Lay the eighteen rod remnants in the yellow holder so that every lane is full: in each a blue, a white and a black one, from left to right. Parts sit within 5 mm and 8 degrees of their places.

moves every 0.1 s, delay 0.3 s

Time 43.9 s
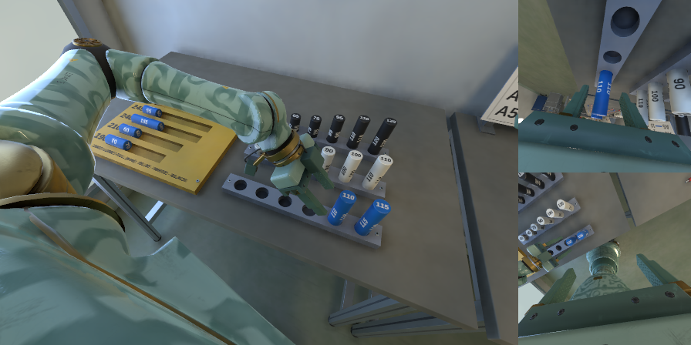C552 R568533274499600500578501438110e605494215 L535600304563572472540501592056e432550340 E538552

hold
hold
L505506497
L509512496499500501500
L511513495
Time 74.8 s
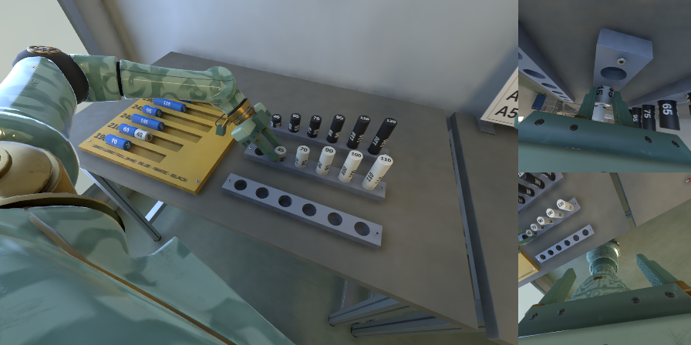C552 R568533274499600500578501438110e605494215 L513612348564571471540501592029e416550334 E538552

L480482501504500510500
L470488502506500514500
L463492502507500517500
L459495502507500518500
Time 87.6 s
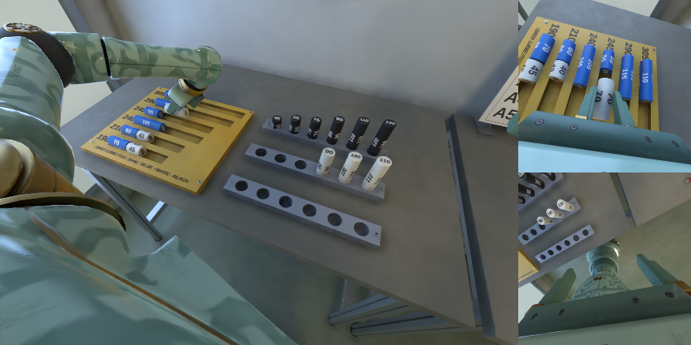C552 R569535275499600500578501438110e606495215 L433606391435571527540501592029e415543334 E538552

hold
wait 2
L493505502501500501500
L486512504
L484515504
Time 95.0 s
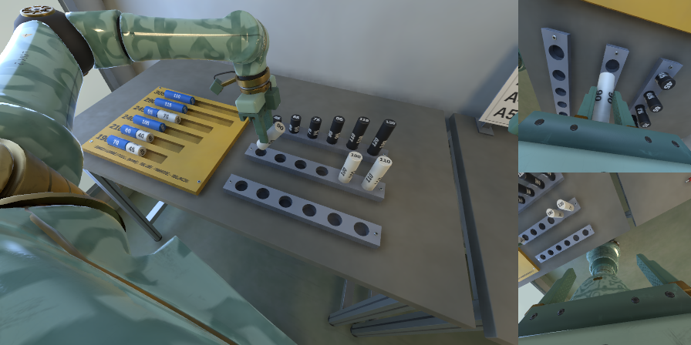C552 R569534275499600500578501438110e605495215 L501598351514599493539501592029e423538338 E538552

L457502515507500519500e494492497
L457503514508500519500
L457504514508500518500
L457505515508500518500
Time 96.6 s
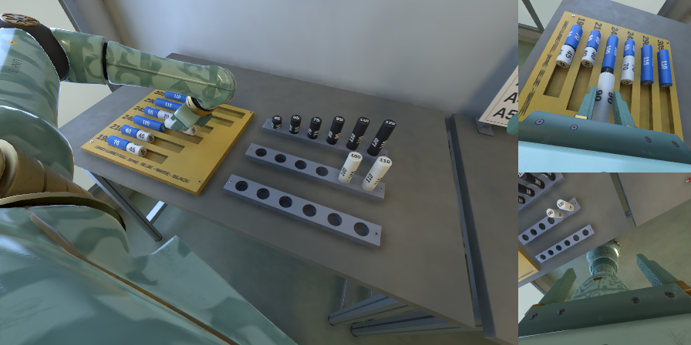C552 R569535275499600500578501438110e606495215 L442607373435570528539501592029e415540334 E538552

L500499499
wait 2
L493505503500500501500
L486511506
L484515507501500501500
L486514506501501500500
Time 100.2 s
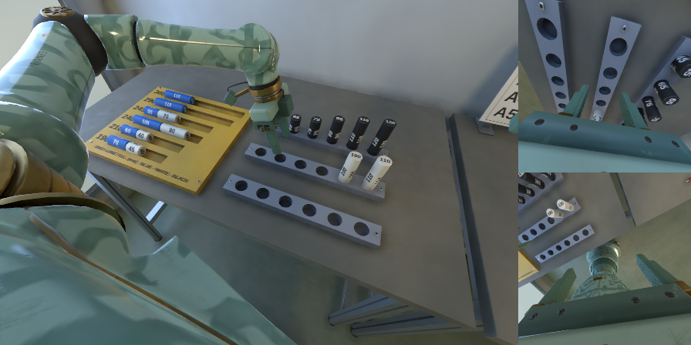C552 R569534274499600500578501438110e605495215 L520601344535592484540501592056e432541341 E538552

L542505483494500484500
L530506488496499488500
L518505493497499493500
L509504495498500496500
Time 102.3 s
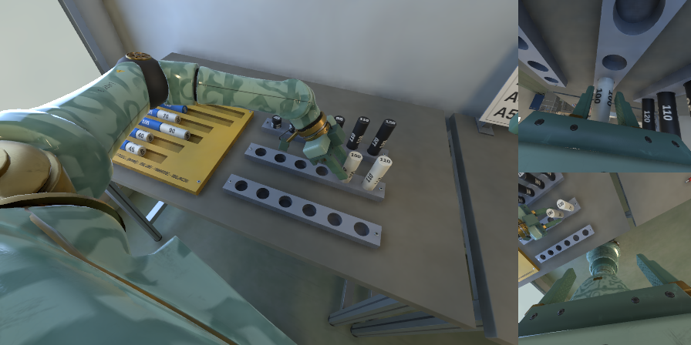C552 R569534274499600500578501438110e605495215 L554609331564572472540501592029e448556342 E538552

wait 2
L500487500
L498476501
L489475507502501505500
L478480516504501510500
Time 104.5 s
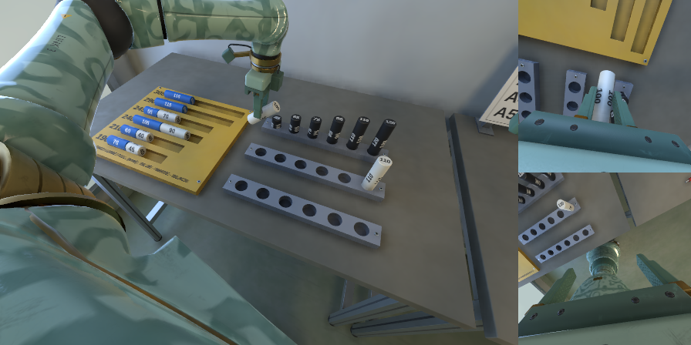C552 R569534274499600500578501438110e605495215 L497598377486599505540501592029e441533342 E538552

L460507532508500519500
L460507532509500518500
L460509531509501518500
L461509530508501518500
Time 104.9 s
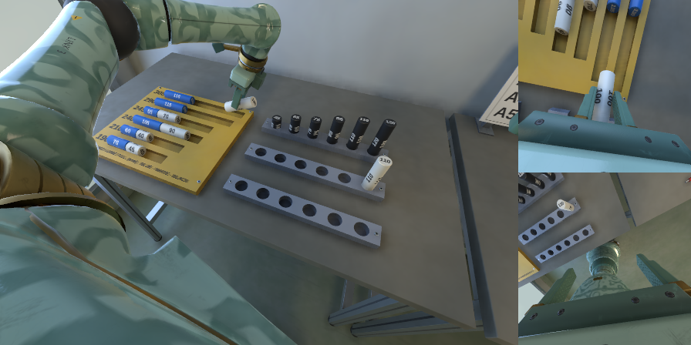C552 R569534275499600500578501438110e605495215 L478601393458589516539502592029e444534343 E538552

L467509524506500515500
L476508517505500511500
L485505509504501507500
L492503504502501504500
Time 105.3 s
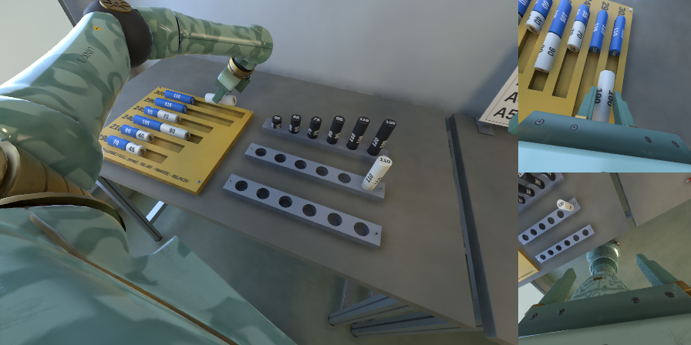C552 R569534275499600500578501438110e606495215 L463605405439575525539501592029e448539343 E538552

hold
L499500500
hold
hold
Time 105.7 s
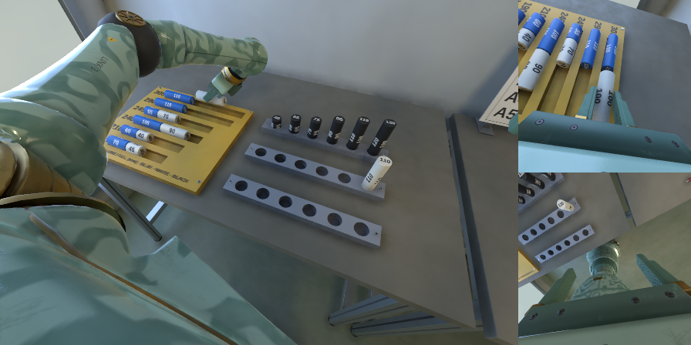C552 R569534275499600500578501438110e606495215 L459607407434570528540501592029e449542343 E538552

hold
L493505503
L486512506
L483516507
L485514506
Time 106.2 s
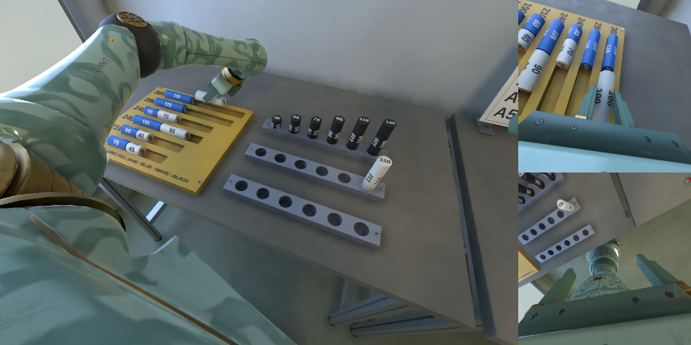C552 R569534275499600500578501438110e605495215 L458607408434570528540501592029e448542343 E538552

L490511504
L494508502501500499513
hold
L498501500500500500500
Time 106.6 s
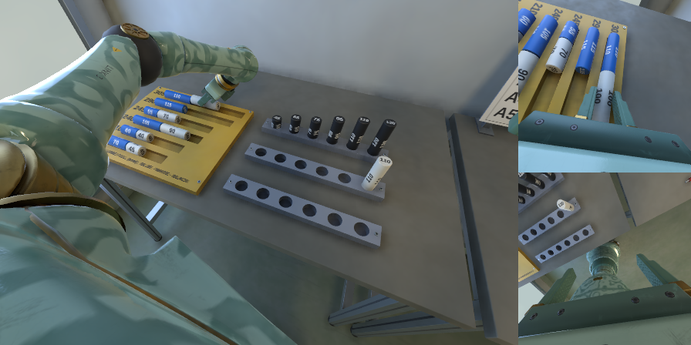C552 R569534275499600500578501438110e606495215 L452614411434570528540501592029e447546343 E538552

hold
hold
hold
hold
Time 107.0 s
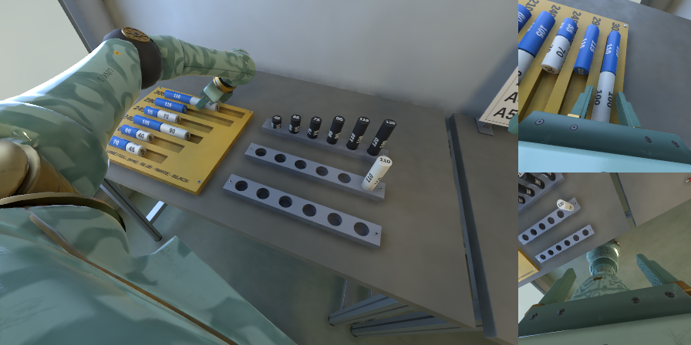C552 R569534275499600500578501438110e606495215 L451615411434570528540501592042e447547343 E538552

L502488499498500496500
L505478496497500492514
L517476487495500488500e484479499
L530482478494500486500e489480499
L540487471493500485500
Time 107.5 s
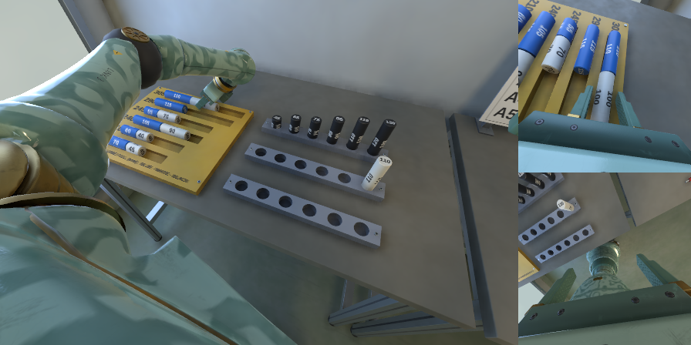C552 R569534274499600500578501438110e605495215 L452612411437573527540501592042e444544343 E538552

L544490467493499484500
L545492466493499483500
L545494465492500483500
L546495465492500483500
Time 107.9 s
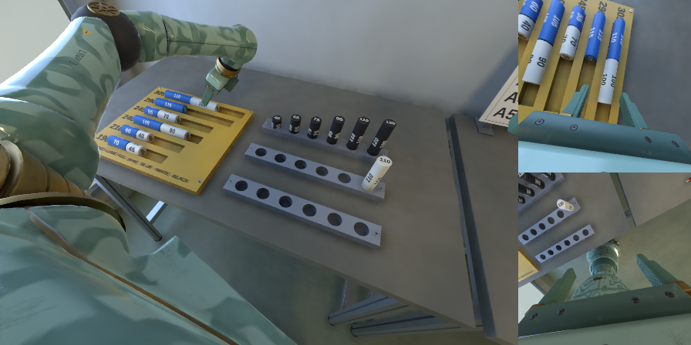C552 R569534275499600500578501438110e605495215 L465605401453586520540500592056e440537342 E538552

L547496464492500483500
L546496464492499483500e501496500
L546496464492499483500e501498500
L546496465492500483500e504500501
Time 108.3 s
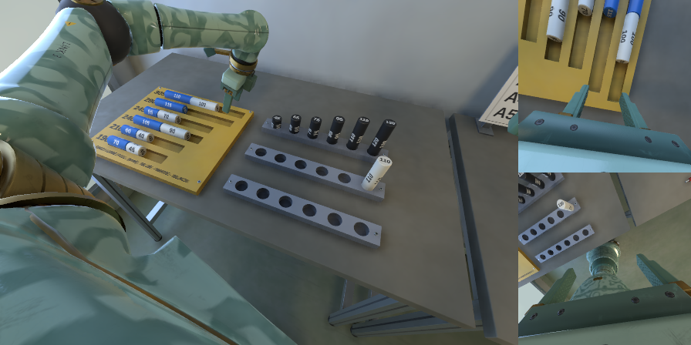C552 R569534275499600500578501438110e606495215 L484603387475596511540500592056e438535342 E538552

L547497464492500483500
L547497464493500483500
L547497464493500483500
L547497464492500483500
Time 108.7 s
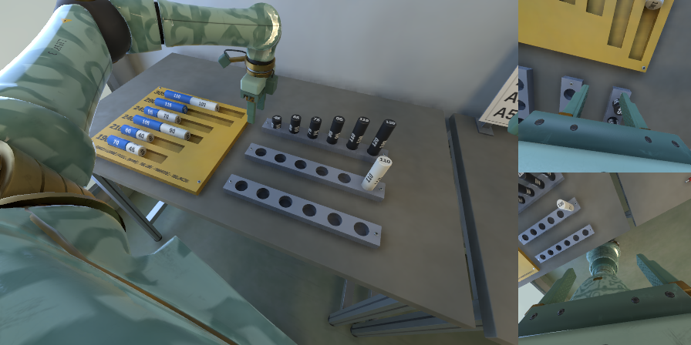C552 R569534275499600500578501438110e606495215 L505601371501600499539500592056e439535342 E538552

L547498464492500482500
L547498464492500482500e508509501
L547498463492500483500
L548499463493500483500
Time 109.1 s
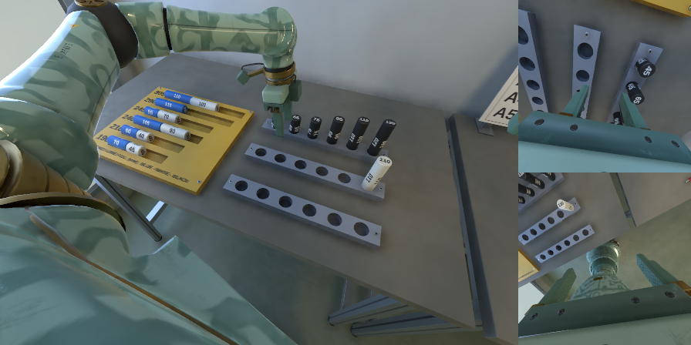C552 R569534275499600500578501438110e606495215 L522600358521597490539501592056e442538343 E538552

L548500464493500482500
L548501465493500482500
L546502466493500483500e518518500
L538503472494500486500
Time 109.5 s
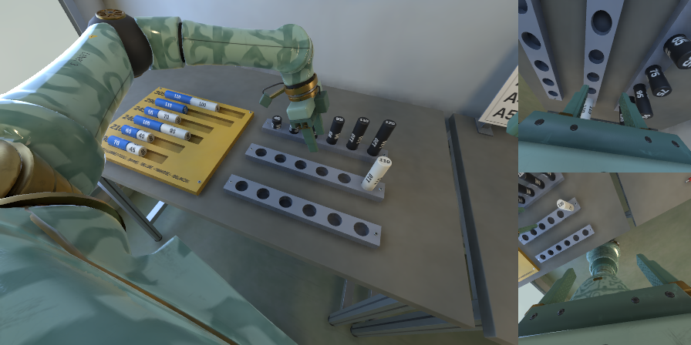C552 R569535275499600500578501438110e606495215 L542600343544588481539500592056e447544343 E538552

L529504480495500489500
L518504488497500493500
L509503494
L503501498500499498500
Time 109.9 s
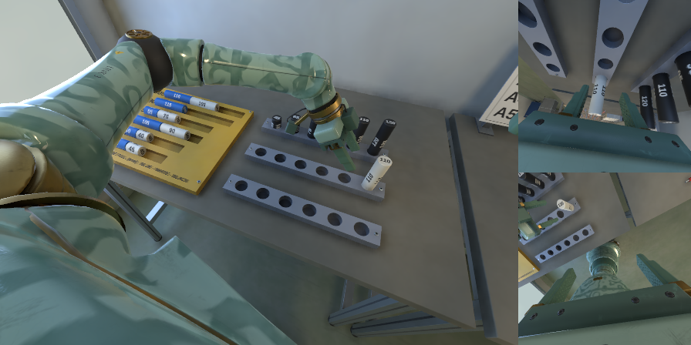C552 R569534274499600500578501438110e605495215 L559600330561575473540501592056e454550343 E538552

hold
hold
hold
hold
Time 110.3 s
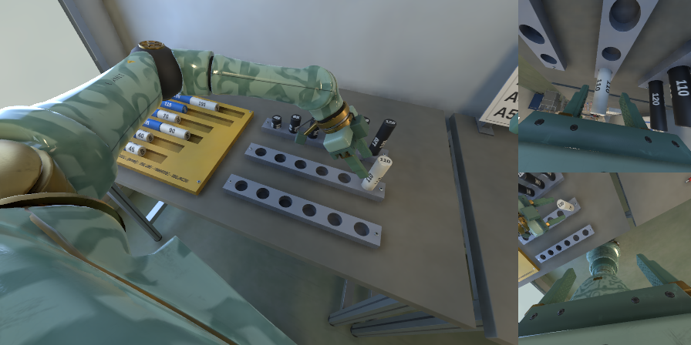C552 R569534274499600500578501438110e605495215 L562601328564571472539500592056e455552342 E538552

L504506496499501500500
L509513494
L510515493
L509512495500500500482
L506508495
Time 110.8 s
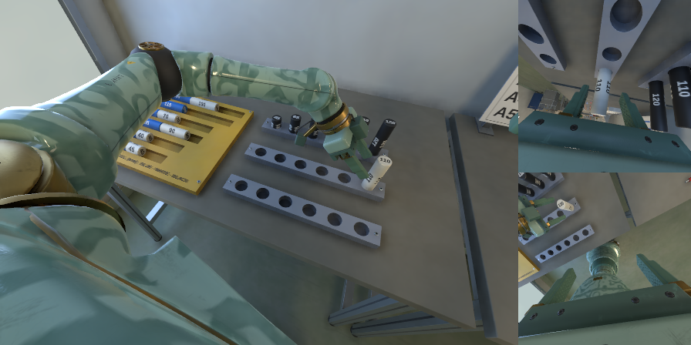C552 R569534274499600500578501438110e606495215 L564603327564571471540501592056e457554342 E538552

L503504498
L501502499
hold
hold
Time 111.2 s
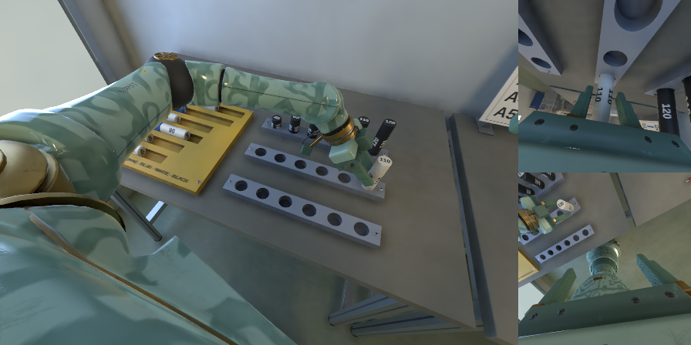C552 R569534274499600500578501438110e605495215 L567608325564571471540501592038e460556341 E538552

L500499499500500500462
hold
hold
L499499500
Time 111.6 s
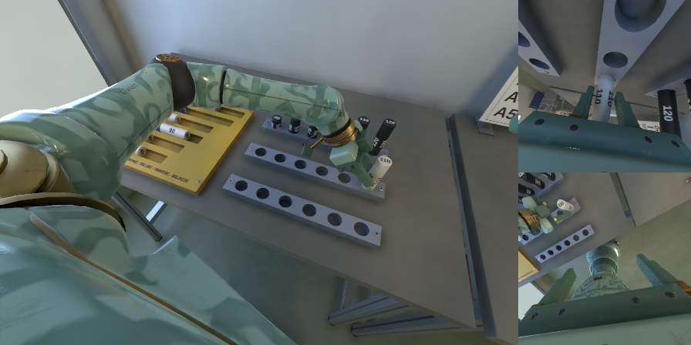C552 R569534274499600500578501438110e605495215 L567608325564571471540501592029e461556341 E538552

hold
hold
hold
L500487500
L498476501500500501500
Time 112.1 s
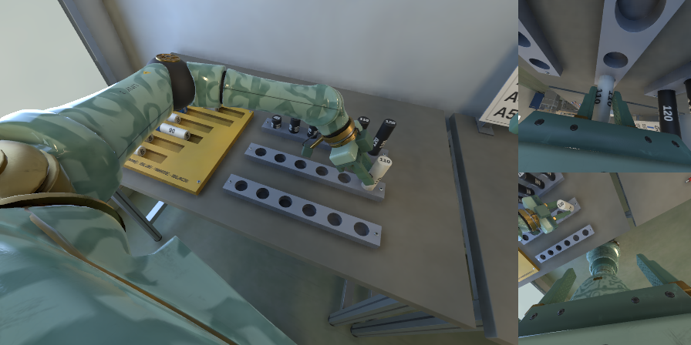C552 R569534274499600500578501438110e605495215 L567608325564571471540501592029e460556341 E538552

L488474507502500505500
L475480514504500510500
L463486522506500514500e484471504
L455490527507500517500
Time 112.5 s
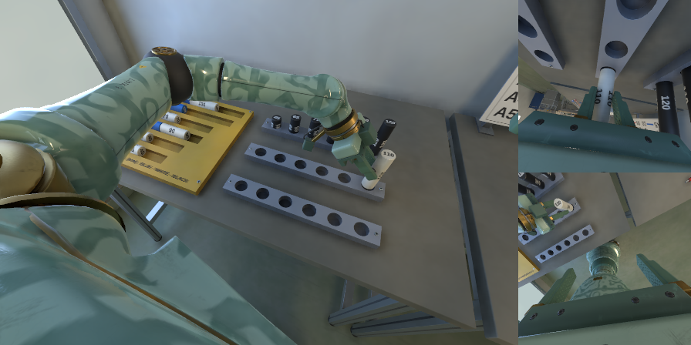C552 R569534274499600500578501438110e605495215 L565601326562573472540501592029e459551342 E538552

L452494530507500518500
L451496530508500518500
L451498530508500519500
L451498530508501519500
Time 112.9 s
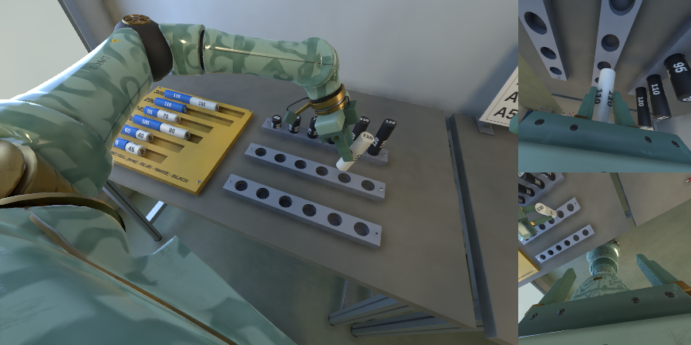C552 R569534274499600500578501438110e605495215 L548597337545587480539501592029e452541343 E538552

L451499530507501518500e489484498
L451501531507500518500e491485498
L451501530508500519500
L451502530508500519500
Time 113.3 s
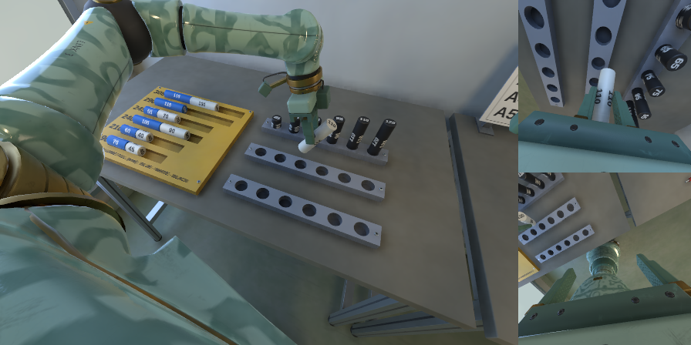C552 R569534275499600500578501438110e605495215 L528596350521597490540501592029e446534343 E538552

L452503530508500518500
L451504530508500518500
L451504530508500519500
L452505530508500519500
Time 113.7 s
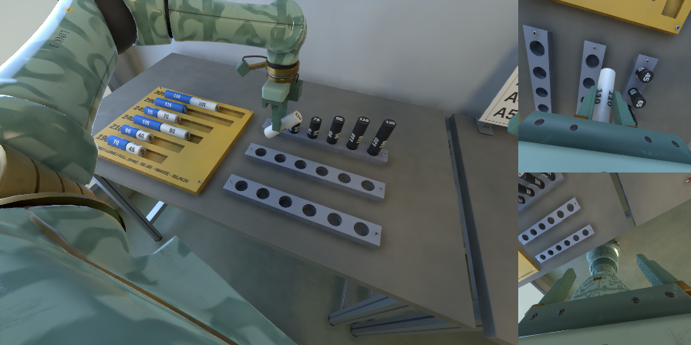C552 R569534275499600500578501438110e605495215 L508597362496600500540501592029e442531342 E538552

L453506529508500519500
L453506529508500518500
L452507529508500518500
L452509529508500518500e498504500
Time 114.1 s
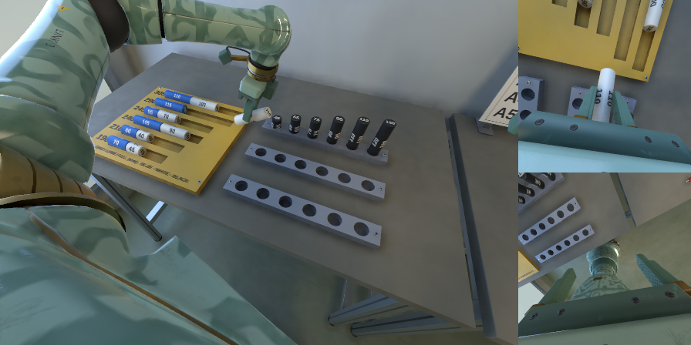C552 R569534275499600500578501438110e605495215 L489600375470595511540501592029e440531342 E538552

L452510529508500519500
L455510527508501518500
L463510521506501515500
L472509515505500511500
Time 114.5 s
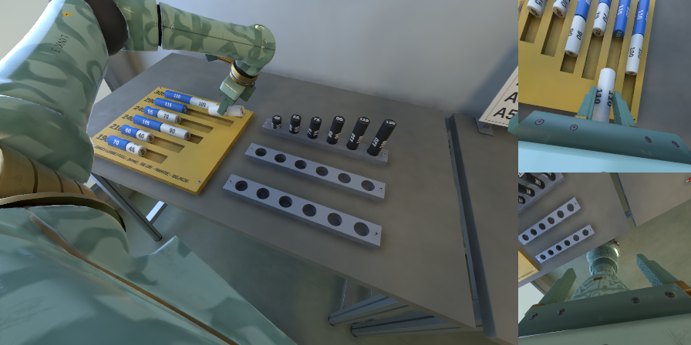C552 R569534275499600500578501438110e606495215 L469603387448582521539501592029e439533342 E538552

L483505509503500507500
L491503504
hold
L498500500501500501500
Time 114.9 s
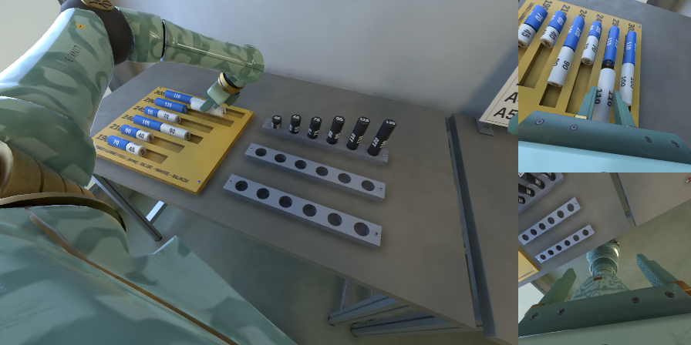C552 R569534275499600500578501438110e606495215 L457607394435571527539501592029e439537342 E538552

hold
hold
hold
L492505502
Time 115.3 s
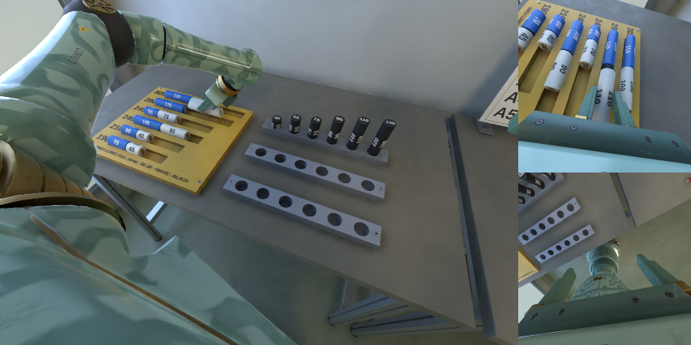C552 R569534275499600500578501438110e606495215 L456607395434570527540501592029e439537342 E538552

L484511506
L481514507501500500500
L485513506
L490510504
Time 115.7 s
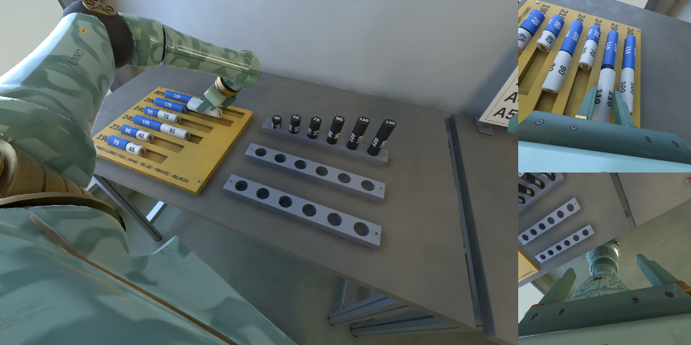C552 R569534275499600500578501438110e605495215 L453610396434570527539501592029e438539342 E538552

L494507502500500500513
hold
hold
hold
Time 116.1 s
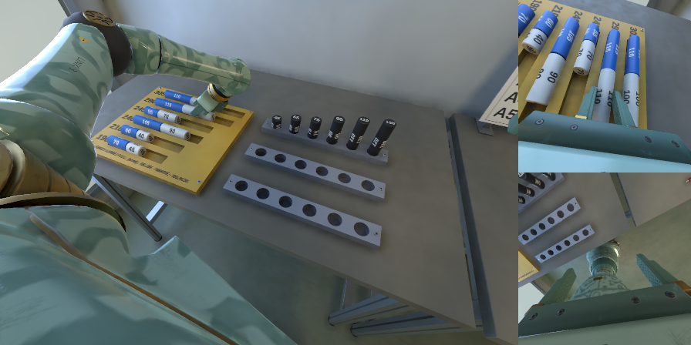C552 R569534275499600500578501438110e605495215 L449614398434570528539501592042e436541342 E538552

hold
L500500500
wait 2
L501489499499500496500
L503479498497500492514
L509477497495500487500
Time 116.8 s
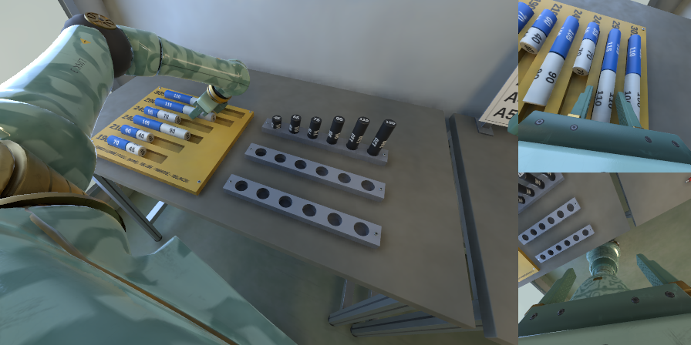C552 R569534275499600500578501438110e606495215 L448615398434570528539501592042e436541342 E538552

L515483495493500485500
L521489495493500483500
L524493495492500483500
L525494495492500482500
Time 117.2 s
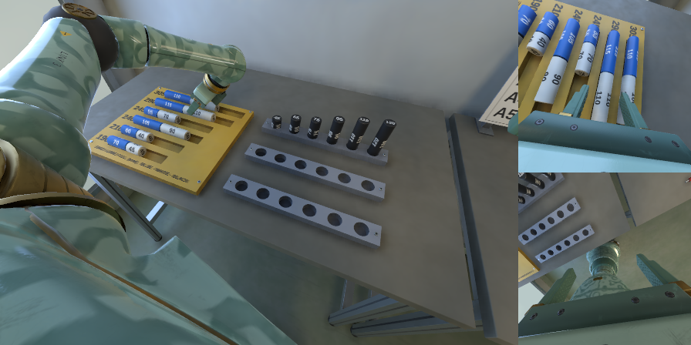C552 R569534275499600500578501438110e606495215 L451608397444579524540500592056e430537340 E538552

L526495494492500482500
L526497494493500482500
L526498494493500482500
L527498494492500482500
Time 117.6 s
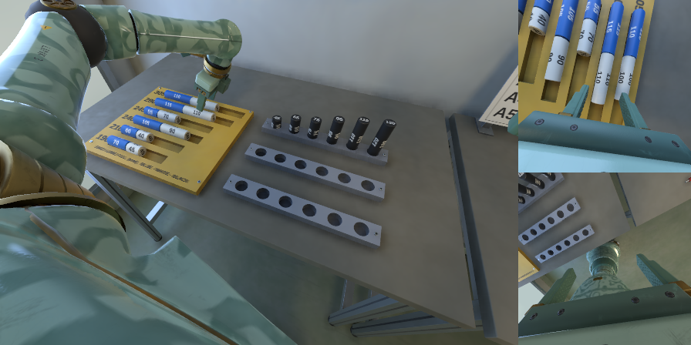C552 R569534275499600500578501438110e606495215 L461605395466593514540501592056e428536340 E538552

L527498494492500482500
L527499494492500482500
L527499495493500482500
L527499495493500482500
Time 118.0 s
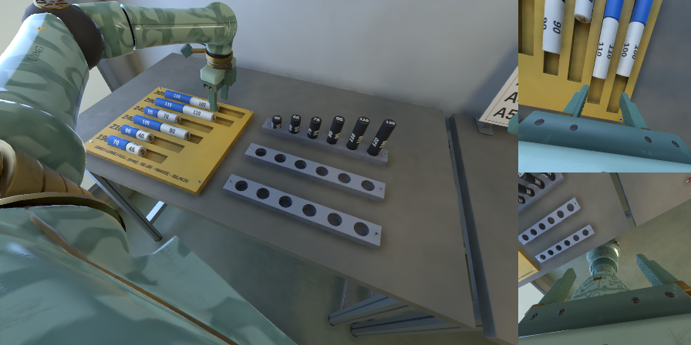C552 R569534275499600500578501438110e606495215 L474604392494600502540501592056e428537340 E538552

L527499494493500481500
L527500494492500481500
L527501494492500482500
L528501494492500482500
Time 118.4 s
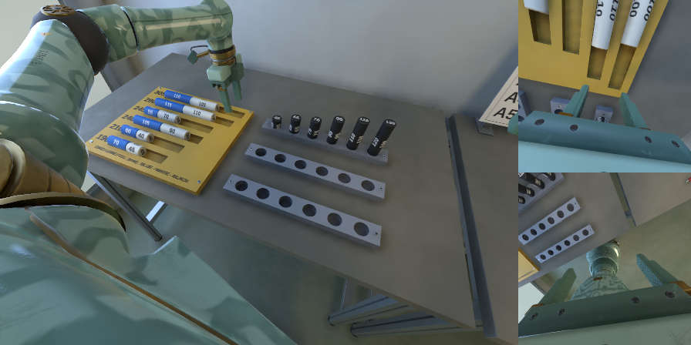C552 R569534275499600500578501438110e606495215 L484604391516598492540501592056e429540340 E538552

L528502493493500482500
L527504493493500482500
L526505493493500482500
L522506494494500485500
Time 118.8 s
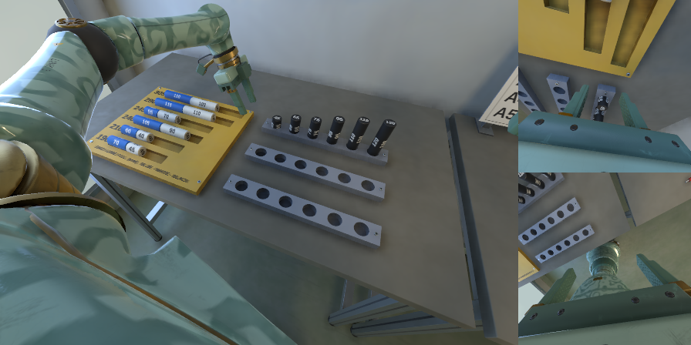C552 R569534275499600500578501438110e606495215 L496604388542589481540501592056e431545341 E538552

L515506495495500489500e506519499
L508504497497500494500e503516497
L503502498499500497500
L501500499
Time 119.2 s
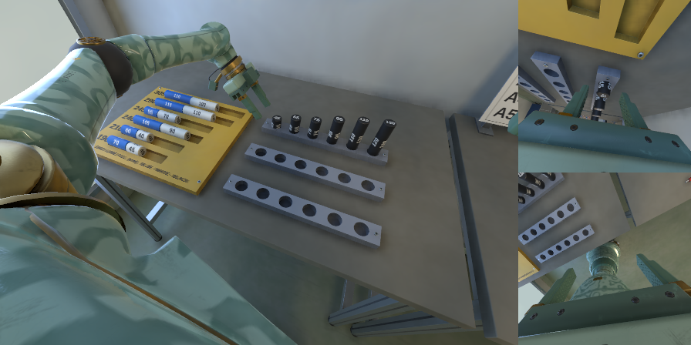C552 R569534275499600500578501438110e606495215 L506607386560575473540500592056e434552341 E538552

hold
hold
hold
hold
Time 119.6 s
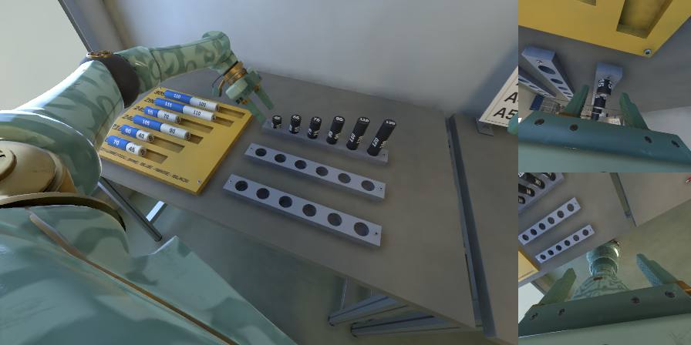C552 R569534275499600500578501438110e606495215 L508608385563572472540500592056e435554340 E538552

L505505498499499500500
L511510496499499499500e507512500
L513513495e508516499
L511511495500500500482e507514498
L507507496500500500500
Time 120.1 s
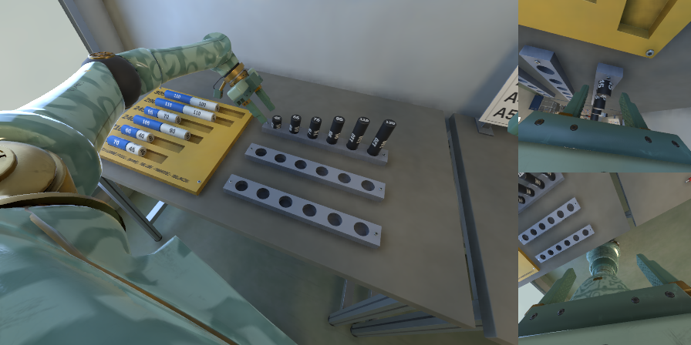C552 R569534275499600500578501438110e606495215 L510610384564571472539501592056e436556340 E538552

L504504497
hold
hold
L500499500500500500462
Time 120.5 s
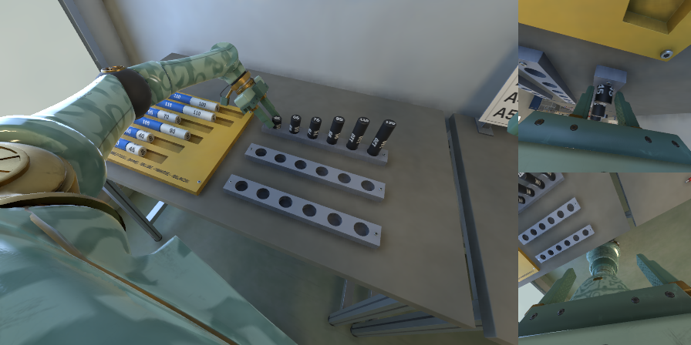C552 R569535275499600500578501438110e606495215 L513614383564571472539501592038e438561340 E538552

hold
hold
hold
hold
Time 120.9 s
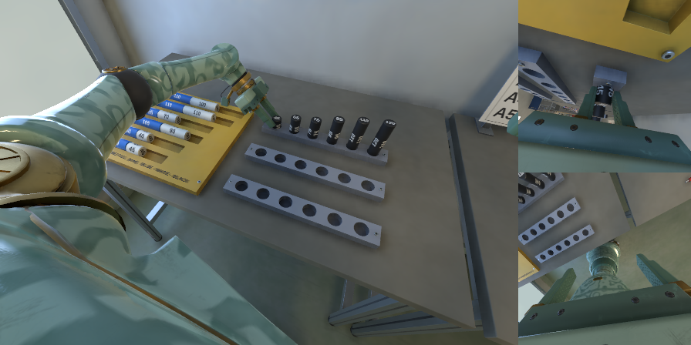C552 R569535275499600500578501438110e606495215 L513614383564571472539501592029e439561340 E538552

hold
L500487499
L499476499500500501500
L494476499502500505500
L489483498504500509500
L483488496506500513500
L479492493507501516500
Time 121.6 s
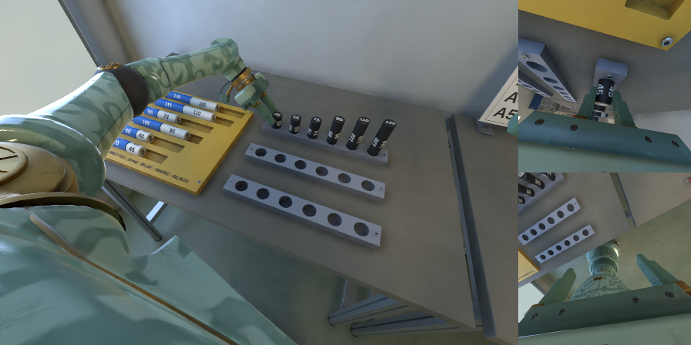C552 R569535275499600500578501438110e606495215 L513608383563572472539501592029e436557340 E538552

L476494492507501518500
L475496492507500518500
L475497492507500518500
L476498491507500518500
